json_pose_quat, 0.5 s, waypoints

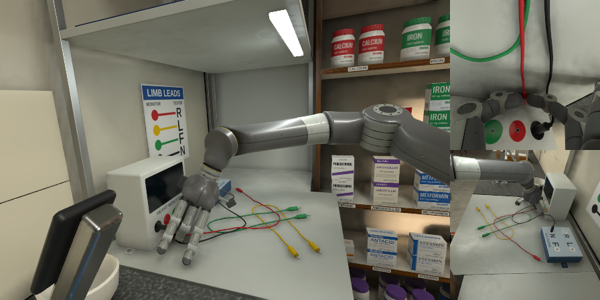R 589 518 8, 1 51 -86, -97 23 12, 6, tips 0 -16 158, 30 121 160, 0 13 161, -30 120 161. Base. Camera -29 563 352, 94 -29 -19, -30 -95 -6
{"arm": {"position": [0.589, 0.518, 0.008], "rotation": [0.165, -0.585, 0.767, 0.206], "gripper": 0.006, "thumb": [0.000, -0.016, 0.158], "index": [0.030, 0.121, 0.160], "middle": [0.000, 0.013, 0.161], "ring": [-0.030, 0.120, 0.161]}, "base": [0.000, 0.000, 0.000]}

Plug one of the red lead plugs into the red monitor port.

{"arm": {"position": [0.589, 0.513, 0.016], "rotation": [0.168, -0.576, 0.772, 0.210], "gripper": 0.000, "thumb": [0.000, -0.010, 0.155], "index": [0.030, 0.118, 0.162], "middle": [0.000, 0.002, 0.155], "ring": [-0.030, 0.113, 0.166]}}
